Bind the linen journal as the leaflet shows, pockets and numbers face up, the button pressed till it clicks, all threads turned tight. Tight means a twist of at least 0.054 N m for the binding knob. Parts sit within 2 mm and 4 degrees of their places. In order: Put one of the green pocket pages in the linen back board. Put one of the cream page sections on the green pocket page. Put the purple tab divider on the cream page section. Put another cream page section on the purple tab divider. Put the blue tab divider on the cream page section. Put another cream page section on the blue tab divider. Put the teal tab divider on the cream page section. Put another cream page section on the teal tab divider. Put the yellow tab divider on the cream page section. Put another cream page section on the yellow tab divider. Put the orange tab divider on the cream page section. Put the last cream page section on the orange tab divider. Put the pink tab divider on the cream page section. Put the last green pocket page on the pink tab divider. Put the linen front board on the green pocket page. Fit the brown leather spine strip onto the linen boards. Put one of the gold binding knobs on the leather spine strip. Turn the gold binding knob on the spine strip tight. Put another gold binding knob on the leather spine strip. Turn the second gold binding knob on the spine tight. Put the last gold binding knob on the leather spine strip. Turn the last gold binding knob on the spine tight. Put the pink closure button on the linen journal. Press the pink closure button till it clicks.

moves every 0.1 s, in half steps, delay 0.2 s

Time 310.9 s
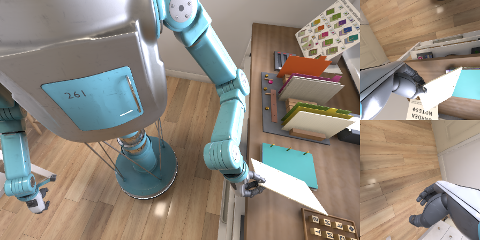C557 R343712280464584541506546411040t515519625i521574625m504575626e351613336 L564638281594533510524415547000t516458624i522446625m505446625e544604352

L537572530531498484500
L537568530531498487500
L531554525524498489500
L525536517518498491500
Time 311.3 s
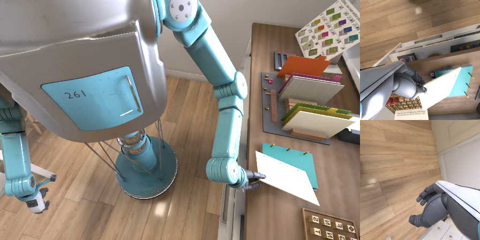C557 R343712280464584541506546411040t515519625i521574625m504575626e351613336 L571652287596519518514405528000t516459624i522446625m505446625e543605350

L512518510
L503506503503500500500
hold
L500500500
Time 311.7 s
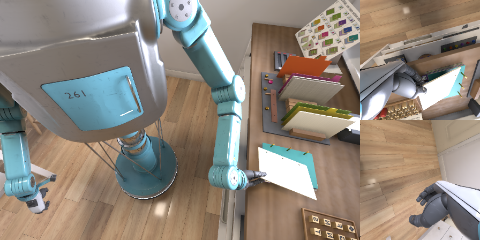C557 R343712280464584541506546411040t515519625i521574625m504575626e351613336 L576658291597513521509402517000t516459624i522446625m505446624e541606348

hold
hold
hold
L502500501
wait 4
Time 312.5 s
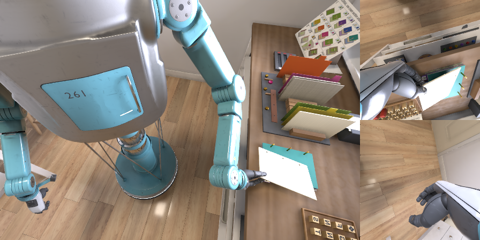C557 R343712280464584541506546411040t515519625i521574625m504575626e351613336 L576658291597513521509402517000t516459624i522446625m505446624e541606348

L502500501
L511492506501496493500
L523484513500492487500
L532480518498488483500
L536480522500488482500
L539488524499492486500
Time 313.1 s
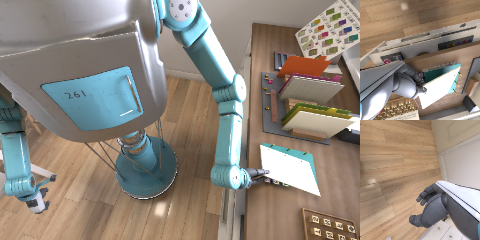C557 R343712280464584541506546411040t515519625i521574625m504575626e351613336 L579656293597507525503402517000t516459624i522446625m505446624e542606348

L541500526499496492500
L527516517
L511524506
L502518501
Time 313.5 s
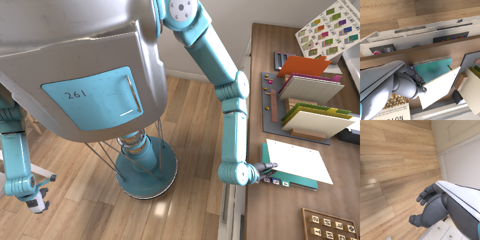C557 R343712280464584541506546411040t515519625i521574625m504575626e351613336 L587654298595499530493402518000t516459624i522447625m505446624e544604350

L500506500
hold
hold
L498504499501498498500
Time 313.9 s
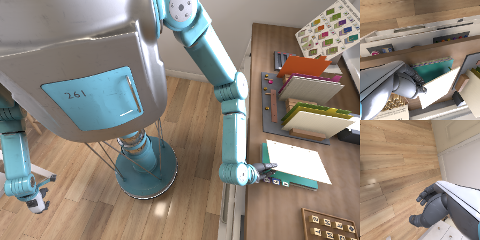C557 R343712280464584541506546411040t515519625i521574625m504575626e351613336 L588657299595499530493402518000t516459624i522447625m505446624e543605350

L498508499502498494500
L499512502502500494500
L499512502501500496500
L499512502500500497500
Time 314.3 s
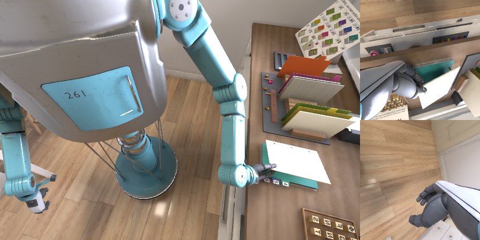C557 R343712280464584541506546411040t515519625i521574625m504575626e351613336 L588659298595496531491402517000t516459624i522447625m505446624e542606348

L500512500
L500508500497500500500
L498502499494500501500
L499502502493500502500
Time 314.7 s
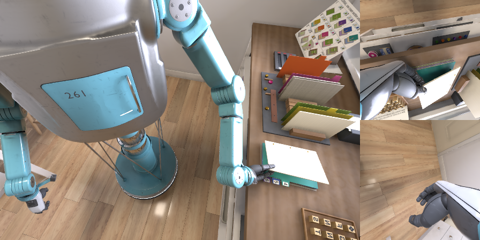C557 R343712280464584541506546411040t515519625i521574625m504575626e351613336 L588661299595495531490402517000t516459624i522447625m505446624e541606348

L500502503492500501500
L502502504489500504500
L502502504491502508500
L502504501493504515500
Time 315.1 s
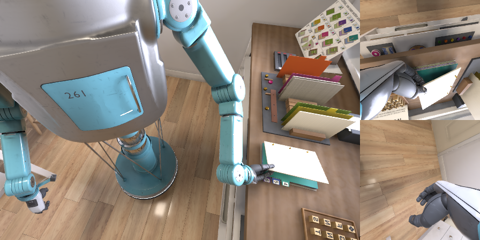C557 R343712280464584541506546411040t515519625i521574625m504575626e351613336 L588662299595498531491403523000t516459624i522447624m505446624e541606349

L500506500495506522500
L500506500497508523500
L500506500498506519500
hold
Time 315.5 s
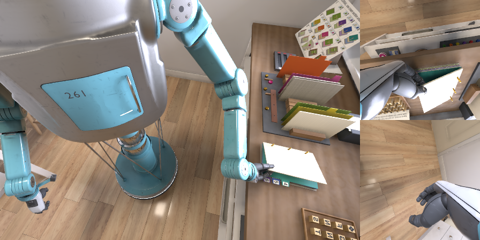C557 R343712280464584541506546411040t515519625i521574625m504575626e351613336 L588663299595512527504404528000t516459624i522447625m505446625e544605354

hold
L500500500499500502500
hold
hold
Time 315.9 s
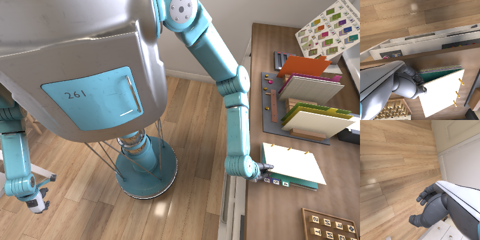C557 R343712280464584541506546411040t515519625i521574625m504575626e351613336 L588664299595518526511405528000t516459624i522446625m505446625e546604356

Lt502476489i498513494m500508496
Lt501492497i499505498m500503499
Lt500501500i501500500m500499500
Lt500501500i501499500m500499500
Lt500501500i501498500m500498500
Lt500502500i500498500m500498500
Lt500506500i500495500m500495500
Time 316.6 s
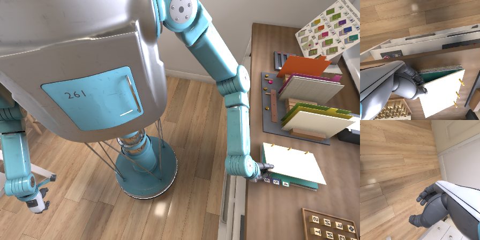C557 R343712280464584541506546411040t515519625i521574625m504575626e351613336 L588664299595519525511405529002t516461625i522445625m505444625e546604356

Li499494500
hold
Lm499498500
Li500501501
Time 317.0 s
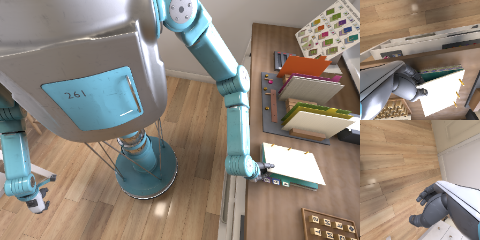C557 R343712280464584541506546411040t515519625i521574625m504575626e351613336 L588664299595519525511405529012t515466625i521439625m505439625e546604356

hold
Li500502500
hold
hold
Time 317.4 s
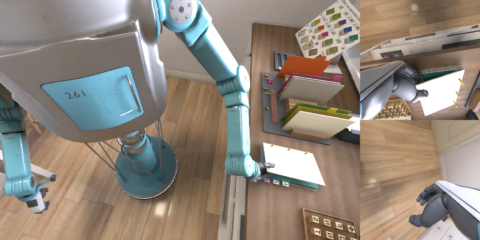C557 R343712280464584541506546411040t515519625i521574625m504575626e351613336 L588664299595519525511405529014t515467625i521438626m504437625e546604356

L485500493
L469500485
L458498481
L457494480m500501500
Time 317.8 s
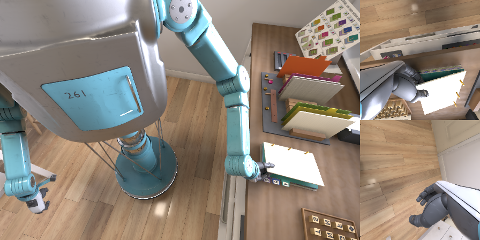C557 R343712280464584541506546411040t515519625i521574625m504575626e351613336 L586664298595519525511405529014t515467625i521439625m504437625e544605355

L458492481m500502500
L465490487m500502500
L479492494
hold
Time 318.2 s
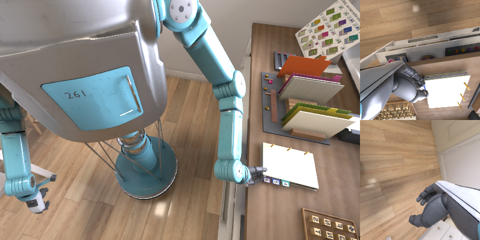C557 R343712280464584541506546411040t515519625i521574625m504575626e351613336 L578663295595519525511405529013t515467625i521440625m504438625e542606353

hold
hold
Le486510501
L500500497e465524508
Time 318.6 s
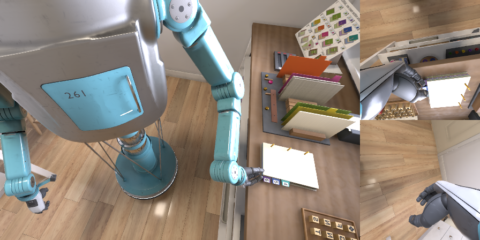C557 R343712280464584541506546411040t515519625i521574625m504575626e351613336 L575662294595519525511405529013t515467625i521440625m504439625e541607352

L498502499e451534509
Le446534510
Le441532506
Le439528502
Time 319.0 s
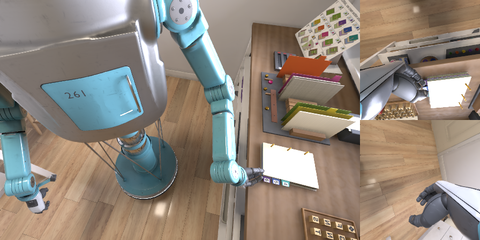C557 R343712280464584541506546411040t515519625i521574625m504575626e351613336 L575662294595519526512405529013t515467625i521440625m504439625e535611353

Le437526498
Le434522492
Le433518487
Le452512489
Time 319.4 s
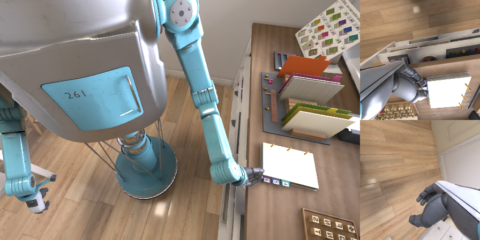C557 R343712280464584541506546411040t515519625i521574625m504575626e351613336 L575662294595519526512405529013t515467625i521440625m504439625e522617353

L499500502
hold
hold
hold
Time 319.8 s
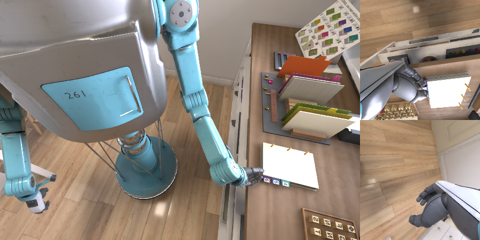C557 R343712280464584541506546411040t515519625i521574625m504575626e351613336 L575662294595519525511405529013t515467625i521440625m504439625e512620352

L506480508492500504500t500497499i500501500m500501500e512498520
L515458520482498506500t500493498i500504499m500502499e526496544
L526446534472498508500t500497500i500501500m500501500e529494562
L536442548467498512500t500495499i500503499m500502499e523494573
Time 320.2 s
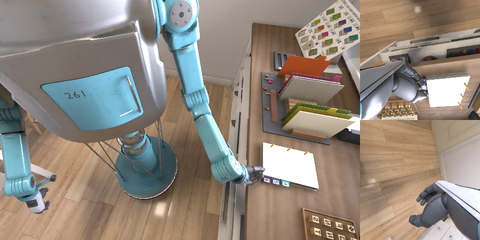C557 R343712280464584541506546411040t515519625i521574625m504575626e351613336 L577658296594523525513407535009t516464624i521441625m504440625e515620356

L544444557466498513500t500503501i500499501m500500501e516490578
L547450562466498511500
L551456567466496511500
L551462570464498512500
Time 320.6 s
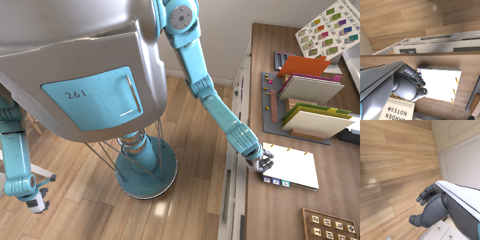C557 R343712280464584541506546411040t515519625i521574625m504575626e351613336 L584648305592536519520419555006t516463624i521442625m504441625e518618369

L552466569464498512500
L554470570466498511500e501474568
L553472571466498511500
L554474573464496512500
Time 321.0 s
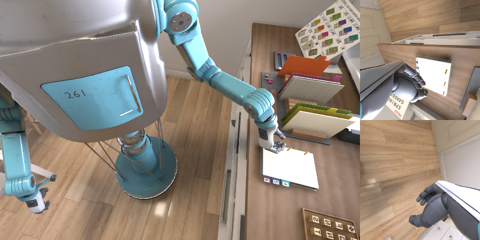C557 R343712280464584541506546411040t515519625i521574625m504575626e351613336 L595640320587548510525438575009t515465624i521441626m504441626e521613386

L556478571464496512500
L556480571464498512500e506468543
L554482573466498513500e506474533
L556484574466498513500e512478523
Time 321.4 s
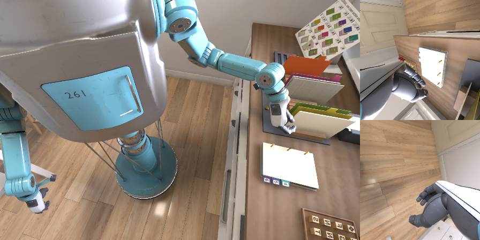C557 R343712280464584541506546411040t515519625i521574625m504575626e351613336 L607635335583556498528463588009t515465624i521441626m504441626e521606400

L558488571464498512500
L557492567466496511500
L548500552472498508500
L535506536479498506500
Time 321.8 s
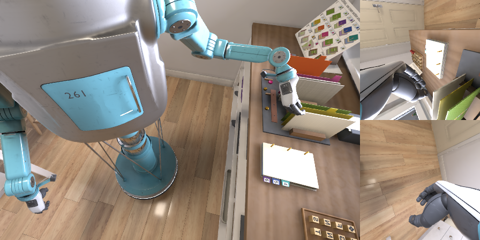C557 R343712280464584541506546411040t515519625i521574625m504575626e351613336 L619632351577561483529490595009t515465624i521441626m504441626e524601405

L519504518489498504500
hold
L500500500
hold
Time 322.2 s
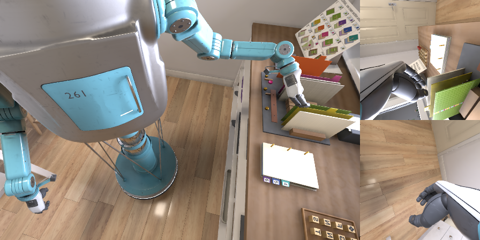C557 R343712280464584541506546411040t515519625i521574625m504575626e351613336 L625633357575562476528503596009t515465624i521441626m504441626e529601402

L500504500
L504518501
L507532501498500499500
L506534499
L503530500
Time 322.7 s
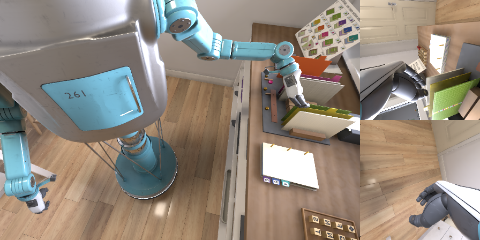C557 R343712280464584541506546411040t515519625i521574625m504575626e351613336 L625634357575562476528503596009t515465624i521441626m504441626e529601402

L500526500
L500522500
L500514500
hold
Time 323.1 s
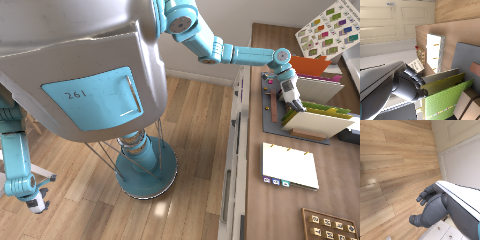C557 R343712280464584541506546411040t515519625i521574625m504575626e351613336 L626641357576561476528504596009t515465624i521441626m504441626e530603398

Lt500495500i500507500m501506500
hold
L500512500503500503500t500495500i500508499m500505500
Lt500495500m500504500
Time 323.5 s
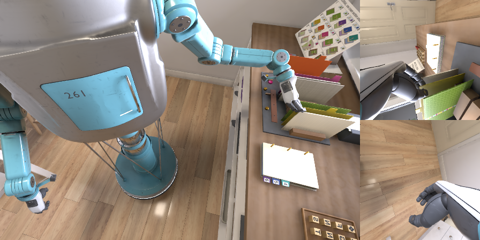C557 R343712280464584541506546411040t515519625i521574625m504575626e351613336 L626641357576560475528505596007t516464625i521442626m504442626e530603398

Lt500491497i499507498m500502499
Lt502481492i499512495m501505497
Lt503474487i498518491m501508495
Lt503476488
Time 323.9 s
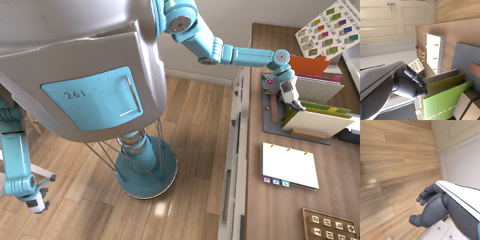C557 R343712280464584541506546411040t515519625i521574625m504575626e351613336 L626641357575561475528504596000t515461625i521448626m503447626e530603398

Lt503475489i497518492m501509496
L502508501t503475489m501508496
L500502503
L497500503
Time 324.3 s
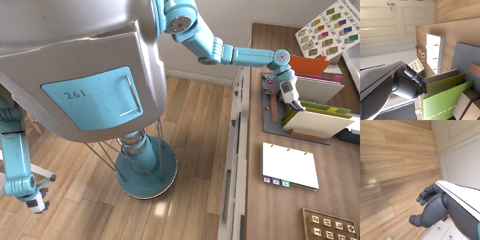C557 R343712280464584541506546411040t515519625i521574625m504575626e351613336 L626641357575561475528504596000t515459624i522449625m503448624e530603398

L489500504
L481500505
L478500508
L485500506t501487495i498509496m501504498
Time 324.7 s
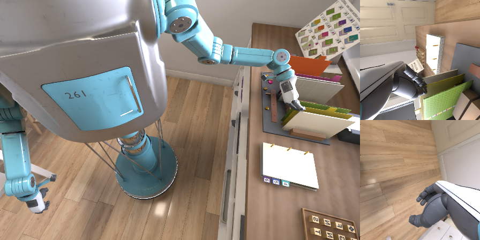C557 R343712280464584541506546411040t515519625i521574625m504575626e351613336 L625641357575561476528504596000t515460624i523449626m503448624e529603399

L493500502t499500500i500501500m500500501
Lt500501500i500499500m500499500
Lt500501500i500498500m500498500
Lt500501499i500496500m500497499
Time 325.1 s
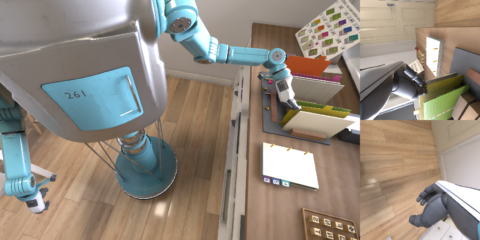C557 R343712280464584541506546411040t515519625i521574625m504575626e351613336 L622641358575561476528504596000t515461624i523449626m504448625e526604400

Lt500501499i500496500m500497500
Lt500504499i501489500m500495500
Lt500505500i500487500m500496501
Lt500503500i499488499
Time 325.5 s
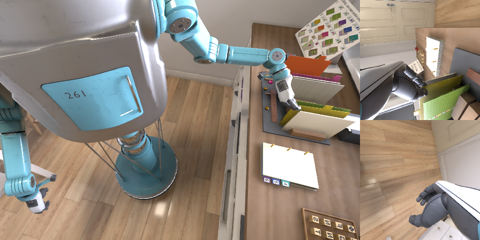C557 R343712280464584541506546411040t515519625i521574625m504575626e351613336 L622641358575562476528504596002t515464624i523449626m503445624e526604400

Lt500500501i498498499
L500502500i499503499m501499500
L501506498i499504500
L501510498t500499500
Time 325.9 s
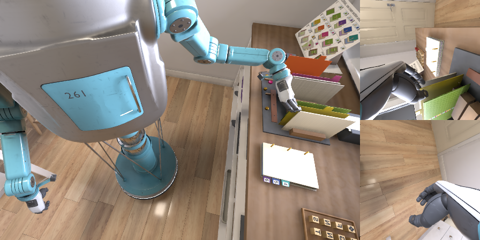C557 R343712280464584541506546411040t515519625i521574625m504575626e351613336 L622641358575562476528504596013t515467624i521437625m504442625e526604400

L501508498
L500506500
hold
hold
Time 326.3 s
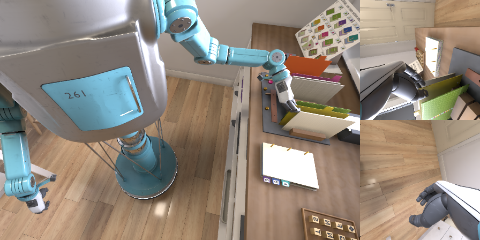C557 R343712280464584541506546411040t515519625i521574625m504575626e351613336 L622643358575562476528504596011t515466625i521440626m504441625e526604400

Lt500496500i500504500m500502501
Lt500494500i500506500m500504501
Lt500494500i500506500m500505500
Lt500494499i500506499m500506499
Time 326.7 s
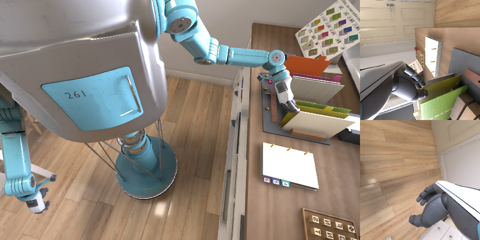C557 R343712280464584541506546411040t515519625i521574625m504575626e351613336 L622643358575562476528504596008t515464625i521442626m504442626e526604400

Lm500503499
Lt501487495i499509496m500504498
Lt503478490i499514493m500506496
Lt503474488i499517492m500508496
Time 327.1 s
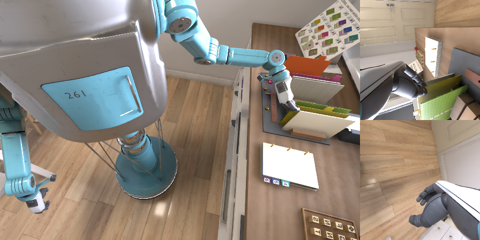C557 R343712280464584541506546411040t515519625i521574625m504575626e351613336 L622643358575562476528504596000t515460625i521447626m504447625e526604400

hold
Lt503476489
hold
hold
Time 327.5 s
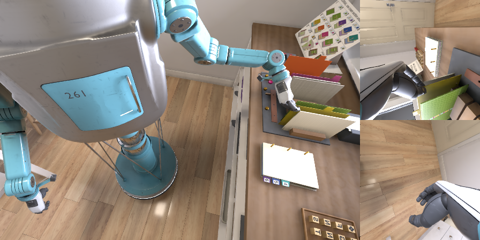C557 R343712280464584541506546411040t515519625i521574625m504575626e351613336 L622643358575562476528504596000t514458624i517448625m504447625e526604400

L500484500
L501464498503498500500
L500436500504494498500
L498412499504494498500
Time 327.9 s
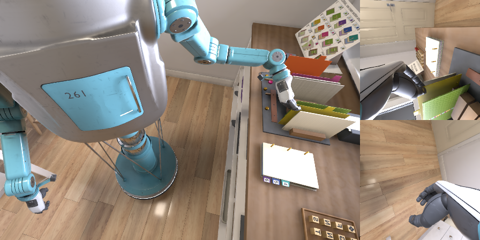C557 R343712280464584541506546411040t515519625i521574625m504575626e351613336 L622639358575562477527503596000t514458624i517448625m504447625e526603401

L498398499503496500500
L500392500
L500392500
L500392500
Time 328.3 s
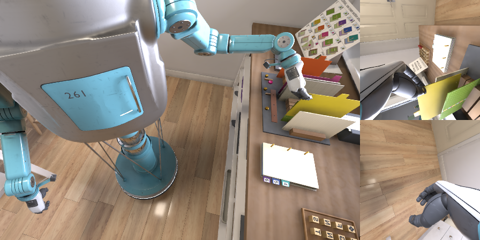C557 R343712280464584541506546411040t515519625i521574625m504575626e351613336 L622621358576562481524500597000t514458624i517448625m504447625e526599407

L503392497
L505394491
L505420463e536462503
L507456428e539474490
